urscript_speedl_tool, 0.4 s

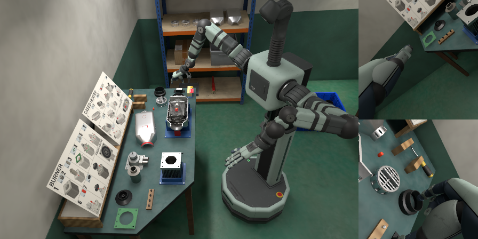R -92 1109 1584, -1 99 16, -99 -2 10, 48, tips 12 -2 105, 12 80 106, 5 37 62, -9 34 55. L 217 906 693, 1 100 0, 98 -1 20, 25, tips 46 -87 63, 22 -121 81, 4 -129 85, -15 -122 82. Base. Camera 2060, -5 68 73, 100 7 0

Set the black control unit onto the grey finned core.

speedl(in_tool([-0.192, 0.017, 0.141, 0.03, 0.25, 0.06]), a=5) # right
rq_move(102) # right
set_thumb([0.000, 0.000, 0.000]) # right
set_index([0.000, 0.000, 0.000]) # right
set_middle([0.000, 0.000, 0.000]) # right
set_ring([0.000, 0.000, 0.000]) # right
speedl(in_tool([0.001, 0.000, 0.000, 0.00, 0.00, 0.00]), a=5) # left
rq_move(175) # left
set_thumb([0.000, 0.000, 0.000]) # left
set_index([0.000, 0.000, 0.000]) # left
set_middle([0.000, 0.000, 0.000]) # left
set_ring([0.000, 0.000, 0.000]) # left
set_base([0.000, 0.000, 0.000])
